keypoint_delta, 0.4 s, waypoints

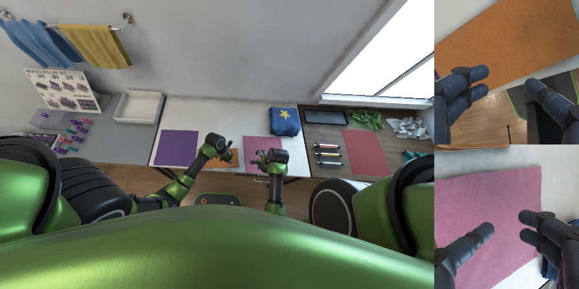R 247 823 282, -6 81 59, 4 -59 81, 26, tips 0 -22 146, 12 21 147, -12 21 147. L 29 840 284, -10 98 15, 84 16 -52, 39, tips 0 28 146, 12 -27 147, -12 -27 146. Base. Head 3 66. Camera 1730, 0 91 41, 100 0 0

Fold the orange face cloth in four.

R552493557500498503500503496i500500500m500500500 L578523548507499496498508444t500500500i500500500m500500500 B500500500
